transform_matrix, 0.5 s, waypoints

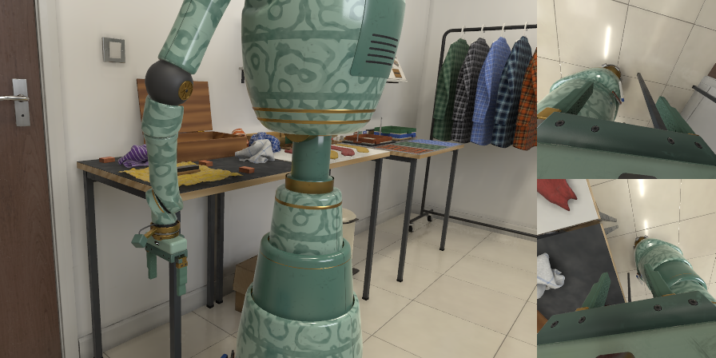R 231 -321 915, 0 1 -100, -100 -1 0, 60. L 184 316 612, 0 0 -100, 100 -1 0, 110. Base. Camera -619 868 1094, 64 -73 -22, -75 -67 4
right matrix: 0.011 -1.000 -0.002 0.231 -1.000 -0.011 0.013 -0.321 -0.013 0.002 -1.000 0.915; gripper: 0.060
left matrix: 0.005 1.000 -0.003 0.184 1.000 -0.005 -0.003 0.316 -0.003 -0.003 -1.000 0.612; gripper: 0.110
base: 0.000 0.000 0.000

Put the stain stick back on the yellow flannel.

left matrix: -0.003 1.000 0.001 0.184 1.000 0.003 -0.001 0.315 -0.001 0.001 -1.000 0.612
base: -0.016 0.000 0.000
